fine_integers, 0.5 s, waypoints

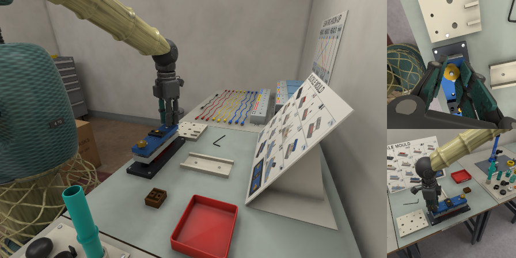R 628 98 109, -1 0 -100, 79 -61 -1, 25. Camera 896 -526 372, -25 88 -41, 97 26 -2
62832,9848,10914,-28091,-13878,153,2537

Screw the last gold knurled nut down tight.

62761,9718,10924,-28073,-13876,128,3966
